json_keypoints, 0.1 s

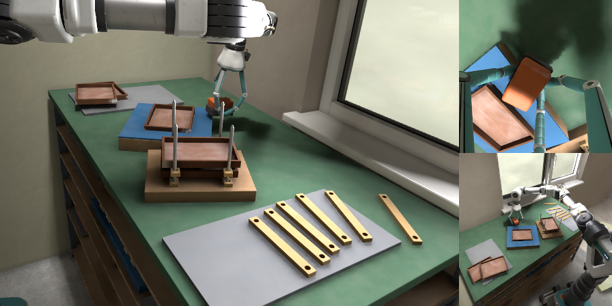R 412 -668 865, 5 10 -99, -95 -30 -8, 36, tips 0 -41 198, 6 15 194, -7 15 195. Base. Camera -730 -481 1290, 88 -17 -44, -15 -98 8
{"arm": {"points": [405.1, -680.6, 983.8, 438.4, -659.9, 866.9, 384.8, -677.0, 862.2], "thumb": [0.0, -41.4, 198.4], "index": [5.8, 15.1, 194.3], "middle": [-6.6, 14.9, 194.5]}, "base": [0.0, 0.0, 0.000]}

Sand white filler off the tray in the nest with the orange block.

{"arm": {"points": [405.0, -680.5, 977.2, 431.6, -661.9, 859.8, 392.2, -674.5, 856.3], "thumb": [0.0, -4.8, 189.4], "index": [1.7, -10.7, 188.3], "middle": [-3.3, -9.8, 189.3]}, "base": [0.1, 0.0, 0.000]}
